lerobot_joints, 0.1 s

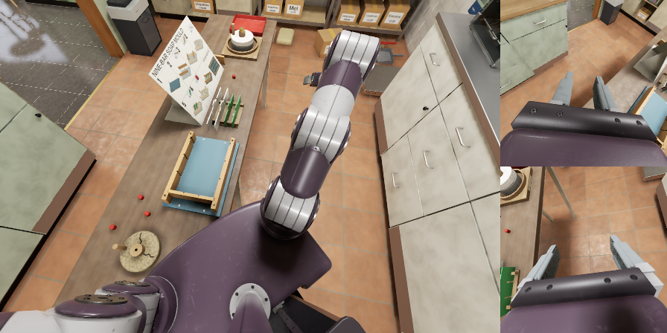R joints 58 45 9 85 -77 -16 -114, 434 -679 174, 58 -42 -69, -64 -76 -7, 94. L joints 50 -17 40 97 -110 -45 -102, 437 402 391, 82 -6 -57, -9 -100 -1, 39. Torso joints 717. Base. Camera -5 -37 774, 39 -26 -88, -56 -83 0
{"right_j1.pos": 58.4, "right_j2.pos": 45.5, "right_j3.pos": 9.3, "right_j4.pos": 85.2, "right_j5.pos": -76.8, "right_j6.pos": -16.5, "right_j7.pos": -113.8, "right_grip.pos": 100, "left_j1.pos": 50.0, "left_j2.pos": -16.9, "left_j3.pos": 40.0, "left_j4.pos": 97.4, "left_j5.pos": -109.9, "left_j6.pos": -45.5, "left_j7.pos": -101.9, "left_grip.pos": 42, "t1.pos": 717.1, "forward.pos": 0.0, "left.pos": 0.0, "turn_left.pos": 0.0}

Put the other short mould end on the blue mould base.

{"right_j1.pos": 57.7, "right_j2.pos": 46.2, "right_j3.pos": 9.6, "right_j4.pos": 84.0, "right_j5.pos": -80.1, "right_j6.pos": -18.8, "right_j7.pos": -117.9, "right_grip.pos": 100, "left_j1.pos": 50.0, "left_j2.pos": -17.0, "left_j3.pos": 40.0, "left_j4.pos": 97.4, "left_j5.pos": -109.9, "left_j6.pos": -45.5, "left_j7.pos": -101.9, "left_grip.pos": 42, "t1.pos": 717.1, "forward.pos": 0.0, "left.pos": 0.0, "turn_left.pos": 0.0}
